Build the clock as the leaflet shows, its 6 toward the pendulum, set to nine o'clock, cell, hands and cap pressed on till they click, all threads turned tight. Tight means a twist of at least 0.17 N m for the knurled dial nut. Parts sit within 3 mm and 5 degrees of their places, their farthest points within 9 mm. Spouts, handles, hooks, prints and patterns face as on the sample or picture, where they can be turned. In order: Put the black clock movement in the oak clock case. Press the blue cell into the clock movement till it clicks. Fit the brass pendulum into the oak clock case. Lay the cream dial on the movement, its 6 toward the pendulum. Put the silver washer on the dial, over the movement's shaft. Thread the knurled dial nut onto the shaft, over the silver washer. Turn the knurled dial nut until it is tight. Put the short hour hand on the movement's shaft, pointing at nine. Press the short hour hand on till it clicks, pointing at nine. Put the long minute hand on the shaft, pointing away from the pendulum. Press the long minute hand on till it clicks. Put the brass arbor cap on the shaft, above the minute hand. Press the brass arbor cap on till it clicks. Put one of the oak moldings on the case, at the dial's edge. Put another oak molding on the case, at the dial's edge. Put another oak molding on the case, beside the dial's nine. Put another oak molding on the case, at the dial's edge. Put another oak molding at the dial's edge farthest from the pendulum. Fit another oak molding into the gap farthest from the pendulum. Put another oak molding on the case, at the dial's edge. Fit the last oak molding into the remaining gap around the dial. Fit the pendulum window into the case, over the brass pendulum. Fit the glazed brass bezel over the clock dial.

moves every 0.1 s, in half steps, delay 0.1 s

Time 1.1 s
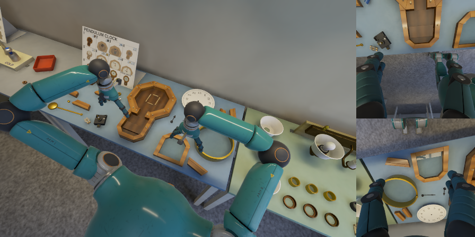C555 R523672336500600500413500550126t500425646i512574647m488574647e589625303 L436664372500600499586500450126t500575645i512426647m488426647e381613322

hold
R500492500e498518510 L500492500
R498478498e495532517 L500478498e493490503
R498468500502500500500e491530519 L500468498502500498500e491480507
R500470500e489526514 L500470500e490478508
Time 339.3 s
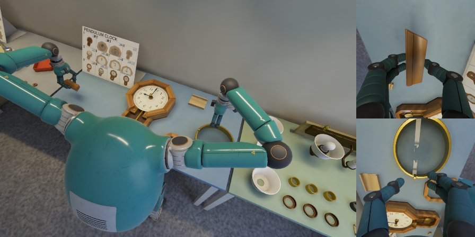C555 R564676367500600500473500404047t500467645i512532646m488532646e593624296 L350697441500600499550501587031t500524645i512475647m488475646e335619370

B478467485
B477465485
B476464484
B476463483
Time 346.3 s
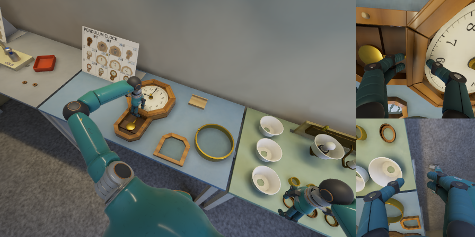C555 R619676272500600500453500412047t500467645i512532646m488532646e631624199 L455712406500600500543500590046t500532646i512469647m488469647e407643350

L500464502
L501450504500502500500
L505444509500506500500t500504500i500496500m500496500
L517458531500524500500t500512500i500487500m500487500
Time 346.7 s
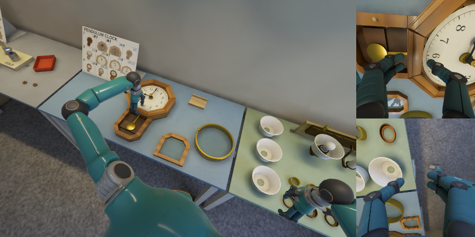C555 R619676272500600500453500412047t500467645i512532646m488532646e631624199 L456702408500600501545499589048t500533646i512468647m488468647e408641350

L529480556498544502500t500520500i500480500m500480500
L536494573498554502500t500525500i500475500m500475500e571528547
L539498580500558500500t500520500i500479500m500479500
L539498580500560500500t500513499
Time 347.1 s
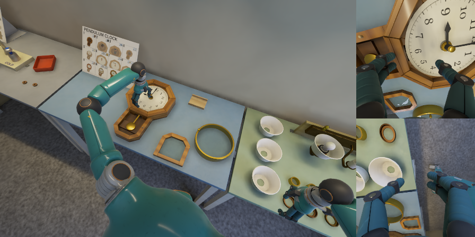C555 R619676272500600500453500412047t500467645i512532646m488532646e631624199 L462699420500600500570500571092t500555646i512446647m488446647e418645357

L539502578500560500500
L533512565502550502500t500503500
L524522547502536502500t500501500
L510530526502520500500
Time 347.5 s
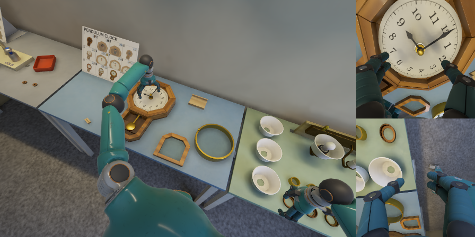C555 R619676272501600500453500412047t500467645i512532646m488532646e631624199 L470702436500600499593500536110t500564645i512438647m488438647e444649367

L502532511
L498522502
L500508500502500500500
hold
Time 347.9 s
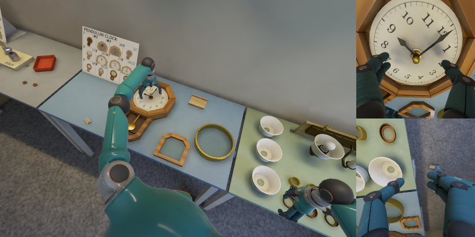C555 R619676272500600500453500412047t500467645i512532646m488532646e631624199 L470706437500600499595500533109t500564645i512438647m488438647e445651367

hold
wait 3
L498502500
hold
hold
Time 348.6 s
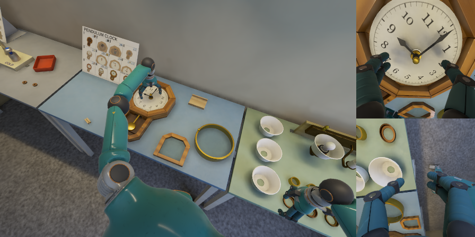C555 R619676272500600500453500412047t500467645i512532646m488532646e631624199 L470706437500600500595500532109t500564645i512438647m488438647e444651367

hold
L499514504
L499526506500500502500
L499528504
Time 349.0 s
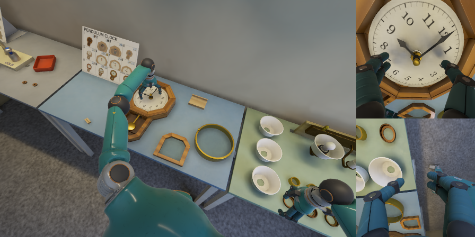C555 R619676272500600500453500412047t500467645i512532646m488532646e631624199 L470708437500600500595500533109t500564645i512438647m488438647e445652367

L500522502
L500518502
L500514500
L500508500500498500500
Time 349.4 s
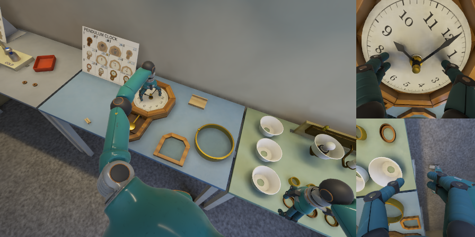C555 R619676272500600500453500412047t500467645i512532646m488532646e631624199 L470713438499600500595501532109t500564645i512438647m488438647e447654367

L500504500500496500500
L500504500500496500500
L500504500500496500500
hold
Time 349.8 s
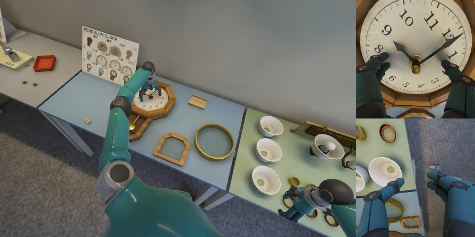C555 R619676272500600500453500412047t500467645i512532646m488532646e631624199 L470713438500600500594500535110t500564645i512437647m488437647e447654367

hold
L498504502500496500500i500500499m500500499
hold
L500504500500494500500
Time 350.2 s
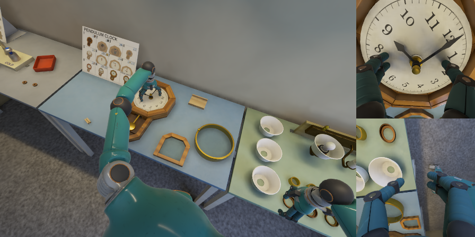C555 R619676272500600500453500412047t500467645i512532646m488532646e631624199 L470713438500600500593500536110t500565645i512437647m488437646e447654367

hold
L500504500500496502500i500500501m500500501
Lt500499501
hold
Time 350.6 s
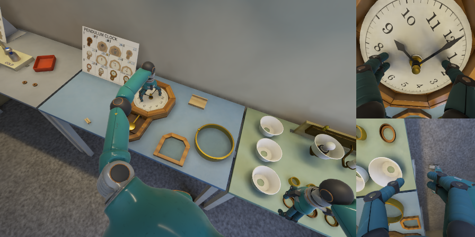C555 R619676272500600500453500412047t500467645i512532646m488532646e631624199 L470713438500600500592500539111t500565645i512437646m488436646e446654367

L498504502
Lm500501500
hold
L498502500
L498488500
L500470500t500498500
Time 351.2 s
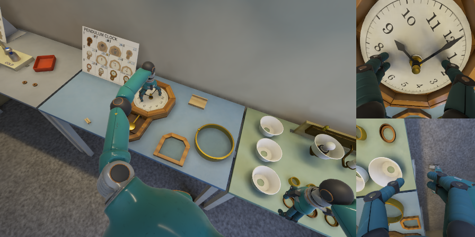C555 R619676272500600500453500412047t500467645i512532646m488532646e631624199 L470713438500600500592500539110t500565646i512437647m488437647e446654367

L500448500500500500500t500499500
L497440495500502498500t500497500i500503500m500504500
L488452474500512498500t500489500i500511500m500512500
L476470449500524500500
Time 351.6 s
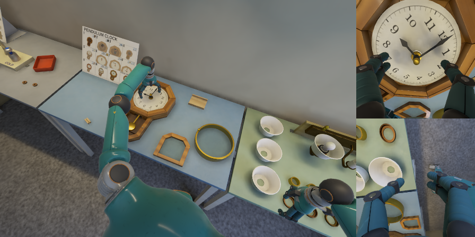C555 R619676272500600500453500412047t500467645i512532646m488532646e631624199 L469702437500600500593500537106t500562646i512439647m488439647e441649366

L464486429498532500500t500491500i500511500m500512500
L458496416498538500500t500495500i500511500m500512500
L454500405500542500500t500496500i500511500m500510500
L452500400498544500500t500495500i500504500m500505500
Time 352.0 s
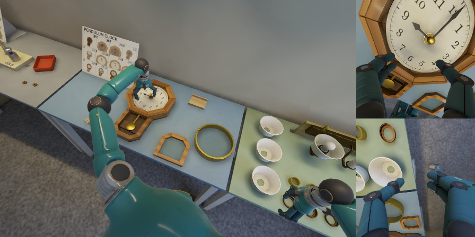C555 R619676272500600500453500412047t500467645i512532646m488532646e631624199 L461699421500600501599500513080t500551646i512453647m488455647e417645357

L453500398498546500500t500493500i500504500m500503500
L454502401498546498500t500502500i500502500m500502500
L452504400498544498500t500492499i500511499m500511499
L454506403498542500500t500497500i500502500m500501500
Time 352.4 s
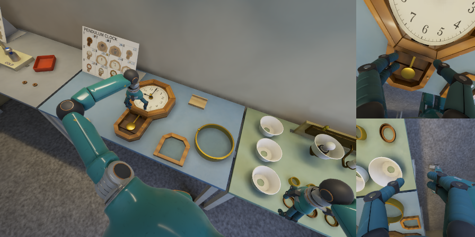C555 R619676272500600500453500412047t500467645i512532646m488532646e631624199 L452699401500600501599501483071t500546646i512457647m488458647e403636345

L465520423498536500500t500496499
L476540449498524500500t500499500
L486546473498512500500
L494542489498506500500
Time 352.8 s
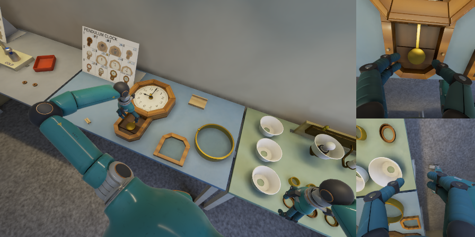C555 R619676272500600500453500412047t500467645i512532646m488532646e631624199 L444705384500600500590500457065t500543646i512460647m488460647e396623332

L498526498m500499500
L500510500
hold
hold
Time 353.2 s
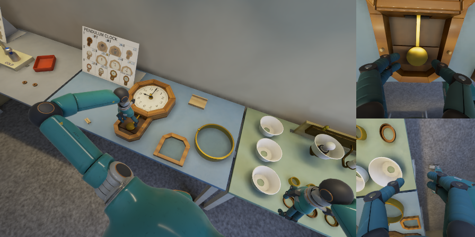C555 R619676272500600500453500412047t500467645i512532646m488532646e631624199 L444710383500600500590500456066t500542646i512460647m488459647e396624333

L502506500t500499500i500501500m500501500
L502514498t500491499i500507499m500507499
L503516496t500497500i500503500m500503500
L503516496t500490499i500508499m500508499
L503518496t500501500i500499500m500500501
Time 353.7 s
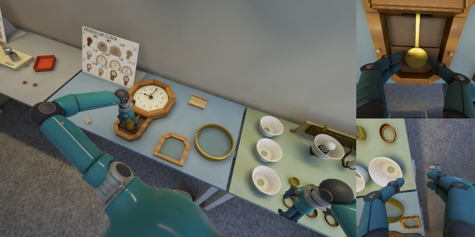C555 R619676272500600500453500412047t500467645i512532646m488532646e631624199 L445713382500600500590500456057t500537645i512464647m488463646e397625334

L500520498m500499500
L498518500
L498516502
L498508502
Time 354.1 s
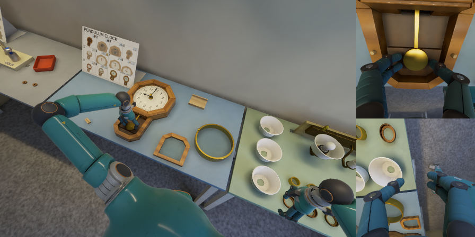C555 R619676272500600500453500412047t500467645i512532646m488532646e631624199 L444717382500600500590500456057t500538645i512463646m488463646e397627335

L495502503
L493500503
L493500503
L493500503
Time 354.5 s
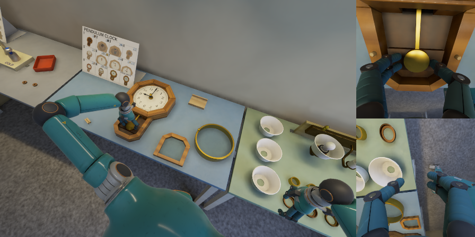C555 R619676272500600500453500412047t500467645i512532646m488532646e631624199 L444717382500600500590500456058t500538645i512463646m488463646e397627335

L495500503
hold
hold
L500500500
